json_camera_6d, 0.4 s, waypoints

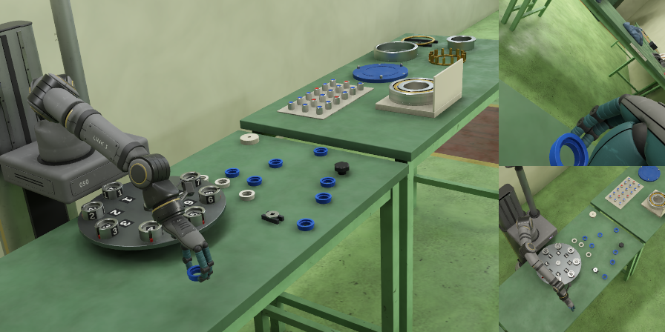R -101 205 1318, 9 91 41, 62 27 -74, 35, tips 13 12 105, 20 61 106, 5 60 105. Base. Camera 783, -9 -91 -41
{"arm": {"position": [-0.101, 0.205, 1.318], "rotation": [0.778, -0.319, 0.540, 0.621, 0.266, -0.737], "gripper": 0.035, "thumb": [0.013, 0.012, 0.105], "index": [0.020, 0.061, 0.106], "middle": [0.005, 0.060, 0.105]}, "base": [0.000, 0.000, 0.000]}

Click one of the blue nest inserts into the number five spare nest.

{"arm": {"position": [-0.214, 0.172, 1.327], "rotation": [0.589, -0.381, 0.712, 0.803, 0.175, -0.570], "gripper": 0.020, "thumb": [0.013, 0.023, 0.103], "index": [0.020, 0.056, 0.105], "middle": [0.005, 0.054, 0.103]}, "base": [0.000, 0.000, 0.000]}
